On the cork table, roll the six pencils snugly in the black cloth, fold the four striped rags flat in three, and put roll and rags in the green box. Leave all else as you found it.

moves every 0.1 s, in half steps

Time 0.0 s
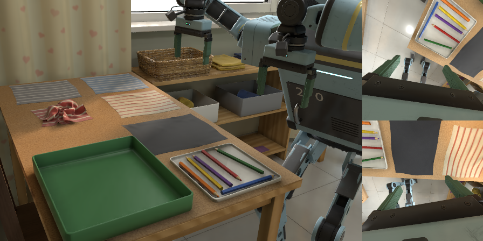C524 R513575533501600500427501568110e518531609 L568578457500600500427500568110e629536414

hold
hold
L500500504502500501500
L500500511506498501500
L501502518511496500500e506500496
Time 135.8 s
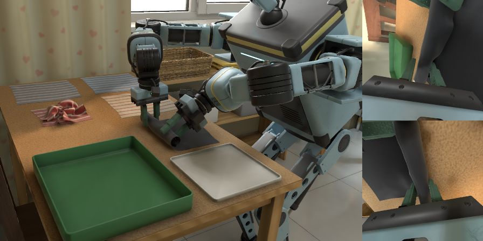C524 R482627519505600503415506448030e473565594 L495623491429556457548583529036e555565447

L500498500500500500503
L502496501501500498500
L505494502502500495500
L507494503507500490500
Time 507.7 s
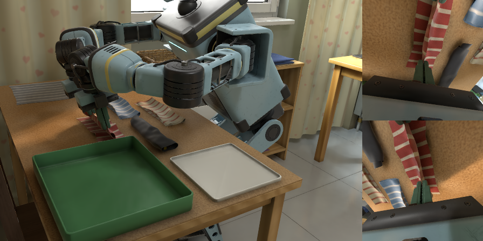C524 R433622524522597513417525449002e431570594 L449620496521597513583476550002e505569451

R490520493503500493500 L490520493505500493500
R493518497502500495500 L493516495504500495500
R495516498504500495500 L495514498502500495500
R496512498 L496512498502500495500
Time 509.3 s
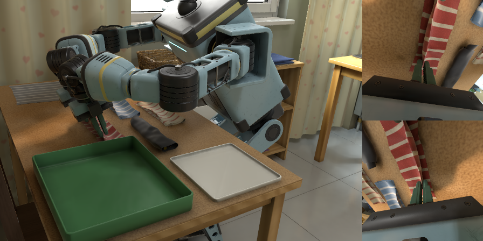C524 R430626523527595516419531450004e434573589 L448625494526595516582469549007e503572453

R502494501496500505513 L500494500497500507511
R500496500494500508500 L498496499495500507500
R498498499494500508508 L498498499494500508508
R497498497493502510500e489488515 L496500498493500510500
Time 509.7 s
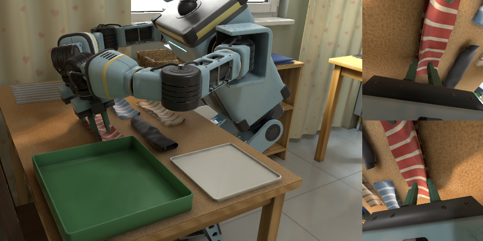C524 R430625523522597512418525449025e432572592 L447624494521597512583476550026e504571452

R495498496493500512507 L495500496493500512507
R495498498493500510500 L495500498495500511500
R493500497496500509508 L495500498496500509508
R493500495497500507500 L493498495495500507500
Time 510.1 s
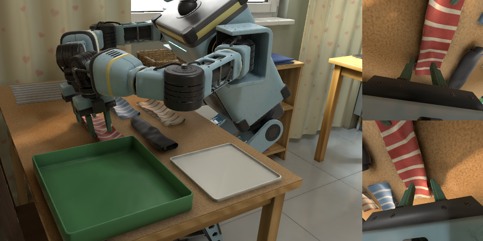C524 R429625522513599508416515448040e430570595 L446624494512599508585486551041e506570451

R493498495495500507510 L493498495495500507510
R493496497495500507500 L493496495497500507500
R493496497498500505507 L493496497498500505507
R493496495498500504500 L493496497498500504500
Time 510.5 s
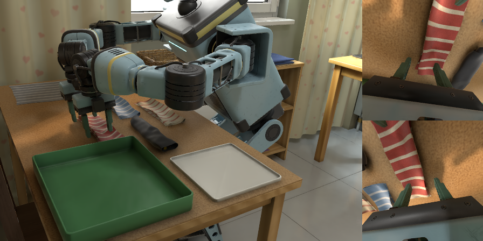C524 R427625521509599505415510448057e430570596 L445623493508600505585490551058e506570450

R493498495498500504503 L493496497497500503503
R495498498498500504500 L493496495497500503500
R496498498
hold
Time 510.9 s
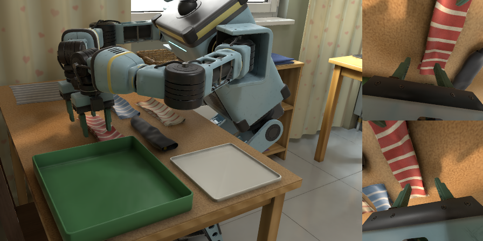C524 R426624521507600504415508448060e430569595 L444623492507600504585493551061e506569451

hold
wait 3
R495488507499500502505
R487478514497500503510
R483474519496500505500
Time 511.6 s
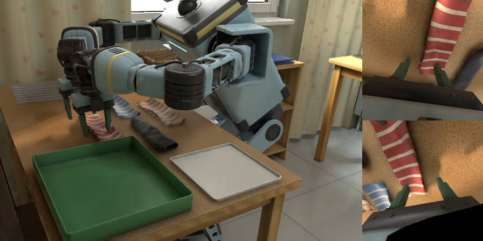C524 R425622522506600503415507448070e429568597 L444623492507600504585493551061e506569451

R482478521498500505505
R479482523
R475488526499500502504
R473494532
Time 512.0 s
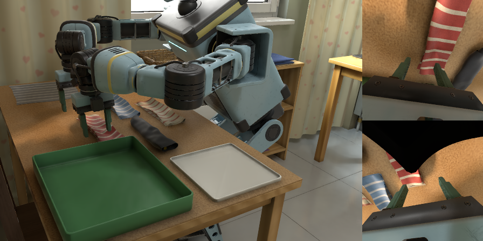C524 R421618527503600502415503448079e426566603 L444623492507600504585493551061e506569451

R469500537499500502504e484494537
R463502545e482494547
R455500552499500502504e480498550 Le500494500
R453502558e482502556
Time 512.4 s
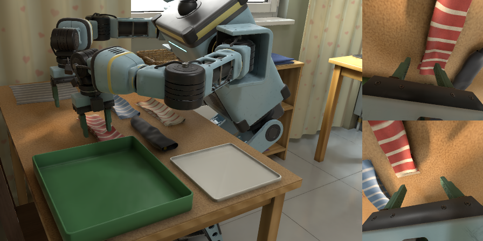C524 R413618536502600501415502448087e422565613 L444623492507600504585492551061e506569451

R449502563499500502504e483500558
R447502566e485500559
R444502567500500500503e488500558
R444502569
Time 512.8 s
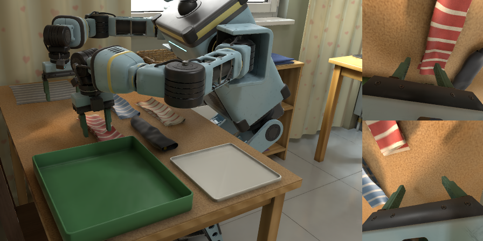C524 R401618550501600500415501448094e418565626 L444623492507600504585493551061e506568451

R446504568499500502503
R450504565
R454504561
R457504553
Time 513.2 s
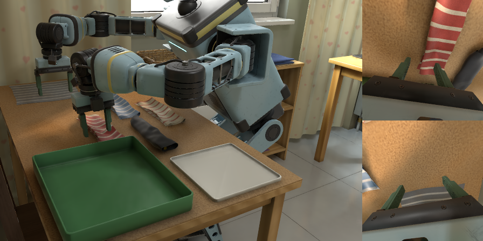C524 R391619563501600500415500448097e417566637 L444623492507600504585493551061e506568451

R465504546502500501503
R472506538e500496524
R478506530
R484508521
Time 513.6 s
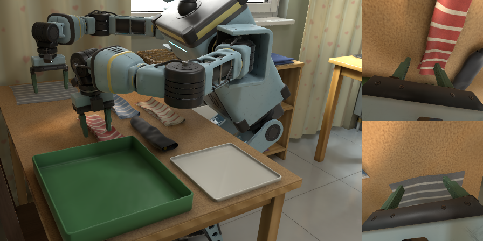C524 R384620573500600500415501448100e417566643 L444623492507600504585492551061e506569451

R489514515
R490520513
R491526511
R493526510
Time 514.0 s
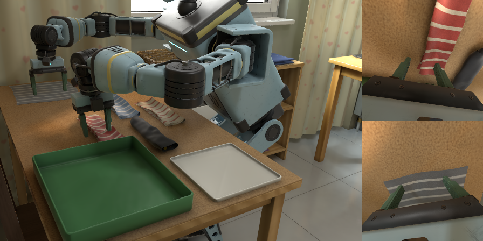C524 R382623576501600501415501448100e417568644 L444623492507600504585493551061e506569451

R494524508
R496518505
R498514504
hold
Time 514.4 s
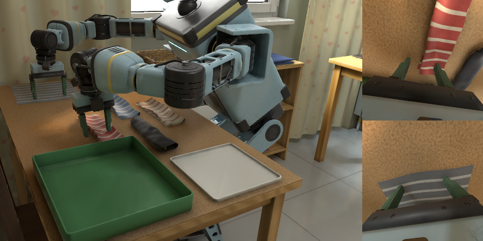C524 R381628578501600501415501448100e418571645 L444623492507600504585493551061e506569451

R500502500
hold
hold
R500502500
R500508500
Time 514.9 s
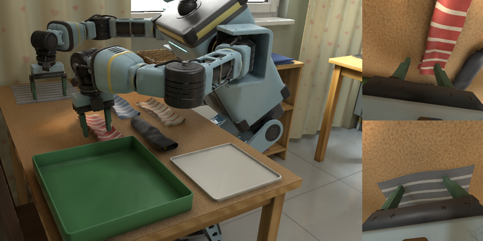C524 R381629578500600501415501448100e418571645 L444623492507600504585493551061e506569451

R500510500
R500508500
R500506500
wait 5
R501506498
R502506495
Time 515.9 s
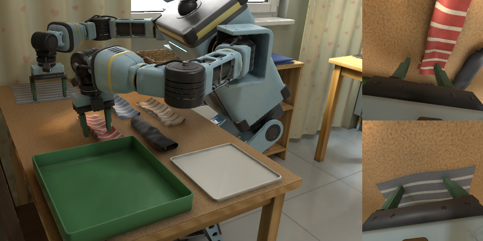C524 R381630577500600500415500448100e418571645 L444623492507600504585493551061e506569451

R506506492
R508506486
R512506481
R513506480
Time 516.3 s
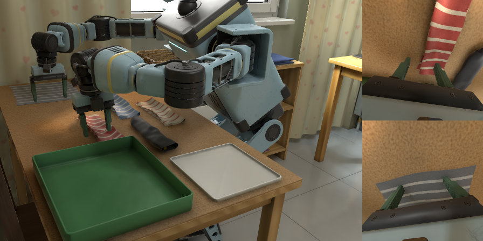C524 R382630575500600501415500448100e418572643 L444623492507600504585493551061e506569451

R516506479
R517506477
R518506473
R521506472
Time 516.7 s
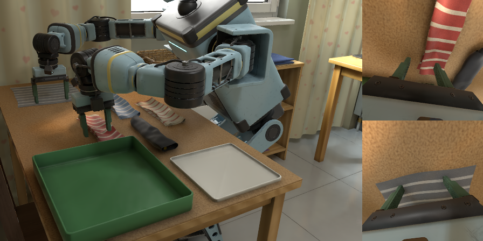C524 R385630571500600501415500448100e417572640 L444623492507600504585493551061e506569451

R522506470
R523506468
R524506465
R526506466
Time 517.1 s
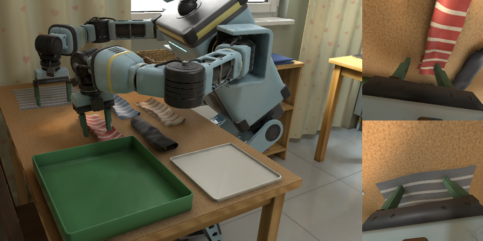C524 R389630564500600501415500448100e418572636 L444623492507600504585493551061e506569451

R526506466
R526506466
R526506466
R526506466
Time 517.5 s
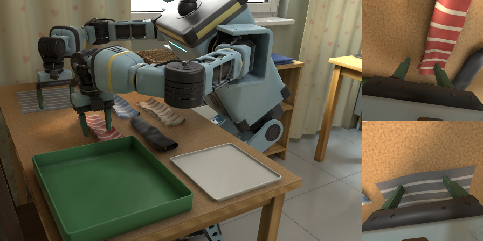C524 R394630557500600501415500448100e418573631 L444623492507600504585493551061e506569451

R526506466
R523506467
R523506467
R523506468
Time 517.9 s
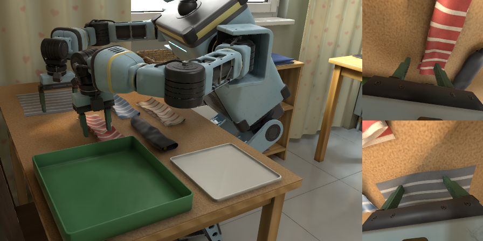C524 R399630551500600501415500448100e419573625 L444623492507600504585493551061e506569451

R522506470
R521506472
R518504475
R516506479
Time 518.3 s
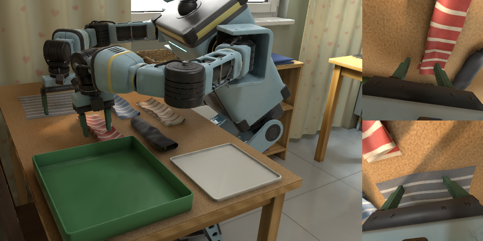C524 R402630545500600501415500448100e420574620 L444623492507600504585493551061e506569451

R513506480
R512506481
R512504483
R510506487
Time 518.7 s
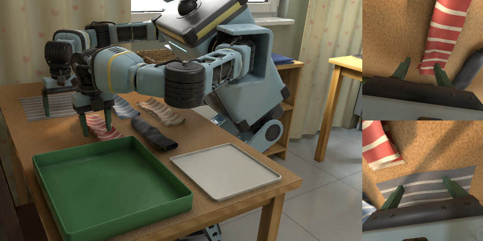C524 R405630541500600501415500448100e421574617 L444623492507600504585493551061e506569451

R506506492
R504504495
hold
hold
hold
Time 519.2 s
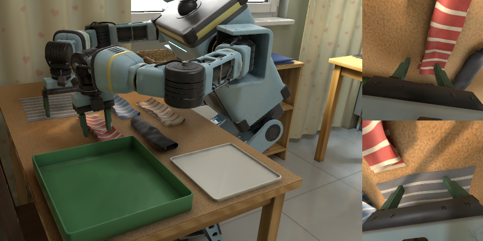C524 R405630541500600501415500448100e421574616 L444623492507600504585493551061e506569451

R503494499 L497490503499500502500
R502482501 L494480508498500504500
R499474502 L494476515498500504500
R498474504 L492478518498500504500
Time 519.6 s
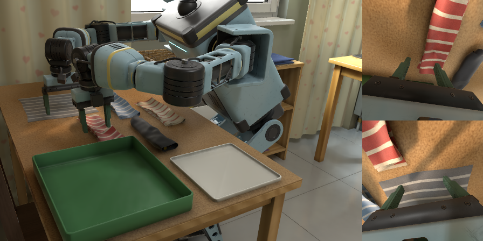C524 R405627541500600501415500448100e421573616 L443619494505600503586495552061e505567451

R498480504 L489484519498500504500
R498486505500502500497 L488490523
R495490511 L485496530499500502500
R493492516500500500494 L480500537499500502497
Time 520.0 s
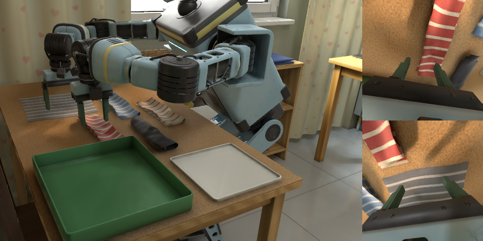C524 R405623542500600501414500448097e420571618 L440617499503600502586497552061e501566454

R491494526 L474502545499500502500e461494529
R489496535500500500491 L469502556499500502496
R487496545 L465500565
R487496551499500497490 L461502570499500502497
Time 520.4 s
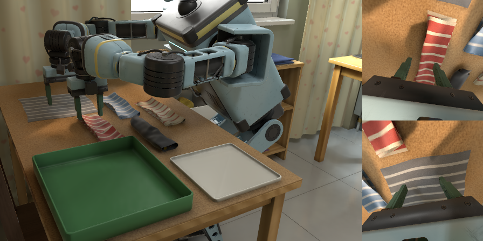C524 R402622549500600500414500448082e419571625 L434617511502600501586498552056e492566461

R485496555 L456502575
R486496557500500500489e494494554 L456502577499500502497e444496563
R486498557e496492555 L456504577e449494567
R486496557500500500492e498496554 L458504576499500502497
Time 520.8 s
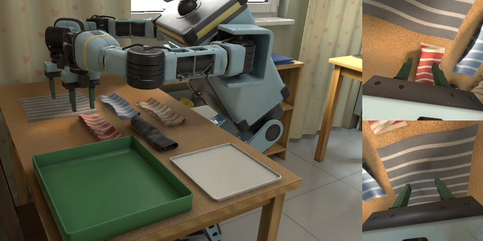C524 R399621561500600500414500448061e417570637 L424618527501600501586499552050e480565475

R485498555e500498550 L459504574
R486498553501500498493 L461504568499500502500
R488498547 L465502559
R491498540 L471504551
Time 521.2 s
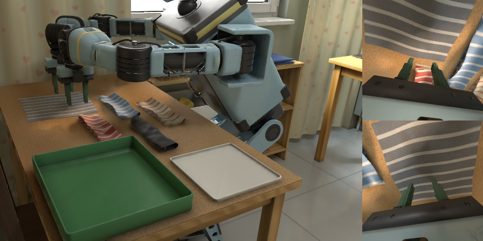C524 R396621573501600500415501448046e418570647 L416618542501600500586500552047e471566489

R493500530 L478506541
R493500521 L485506530499500502497
R497504512 L489510519
R499510508500500500497 L493514510
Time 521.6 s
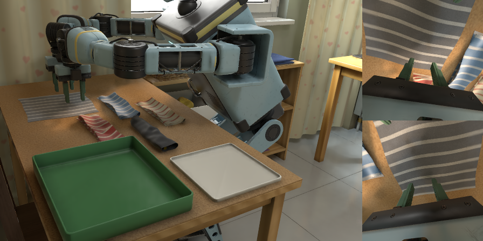C524 R395621578502600500415501448046e418570651 L412620549500600499586500552044e469567497

R498518505 L495520507
R498524504 L496524509
R498528504 L497526507
R498526504 L498524505
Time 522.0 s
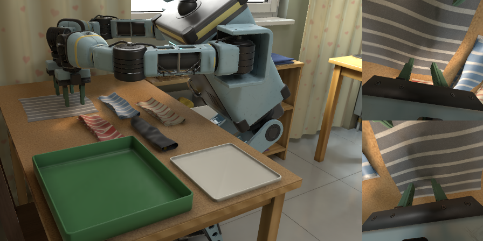C524 R395626579502600500415501448043e419573652 L411625550500600499586500552044e468569499

R499520502 L498520504
R500514500 L499512502
L500506500
R500502500 L500502500e500494500
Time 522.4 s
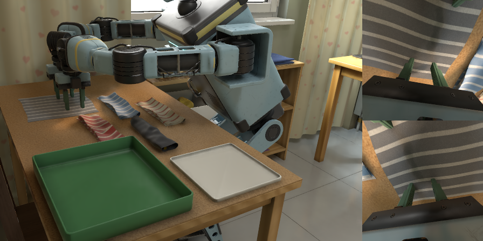C524 R395629579502600500415501448043e419574652 L411628551500600499586500552044e468571500

hold
hold
hold
hold
R500504500 L500504500
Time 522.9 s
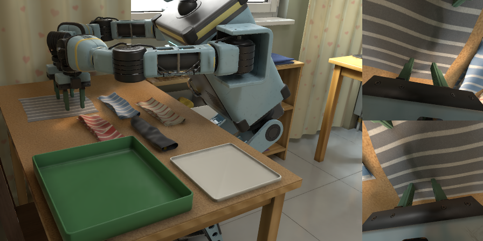C524 R395629579502600500415501448043e419574652 L411628551500600499586500552044e468570500

R500508500 L500508500
R500508500 L500510500
R500506500 L500508500
R500508500 L500508500
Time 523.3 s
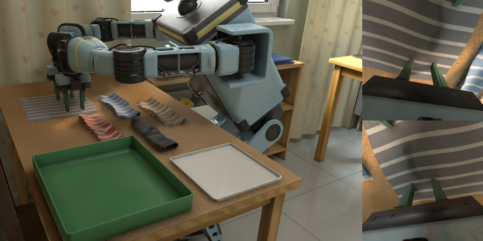C524 R395630579501600500415501448043e419575653 L411629551500600500586501552044e468571500

hold
hold
L500506500
hold
hold
R500506500
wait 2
R500506500500500500500
L500506500501500498500
R500506500499500502500
hold
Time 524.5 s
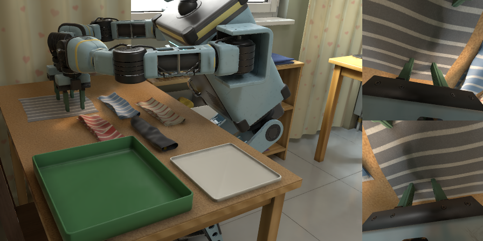C524 R395630579500600500415500448043e419575653 L411629551500600500586500552044e468571500

hold
R500508500
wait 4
R500506500
R500506500501502498500
L500506500500500500500
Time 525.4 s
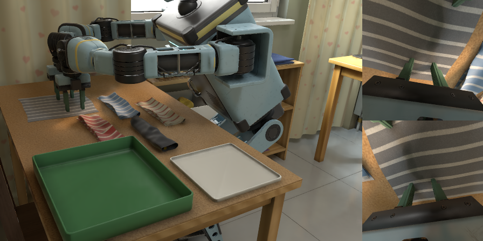C524 R395630579501600500414501449043e419575653 L411629551500600500586500552044e468571500

hold
hold
R500508500
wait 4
R500506500501500498496 L500506500500500500495
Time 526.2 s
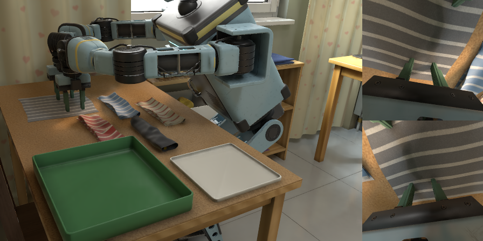C524 R395630579500600500414500449043e419575652 L411629551500600500586500552044e468571500

hold
hold
hold
R502506501498500499494 L500506500500500500495
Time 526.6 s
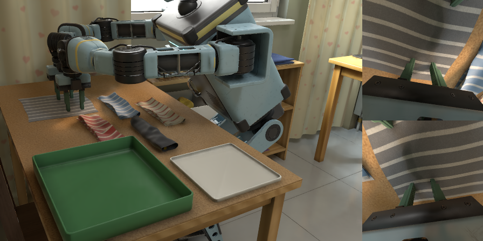C524 R395630579501600500414501448039e419575652 L411629551499600500586501552039e468571500

hold
R502508501501500498500
hold
R502506501501500498495 L498506499501500498494
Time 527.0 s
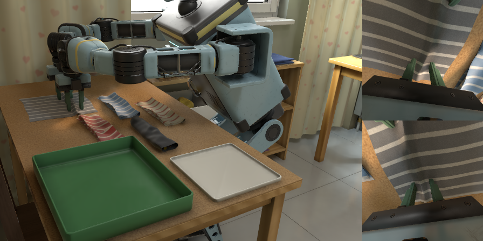C524 R395630579501600500414501448029e419575652 L411629551499600500586500552029e468571500

hold
hold
R499508502
R499508502500500500495 L500506500498500499495
hold
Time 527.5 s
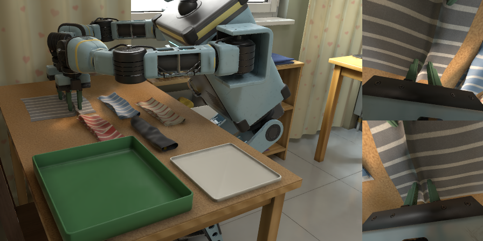C524 R395630579501600500414500448024e419575653 L411629551500600500586500552024e468571500

R502506501 L500506500500500500500
hold
R500508500501500498495 L500506500500500500495
hold
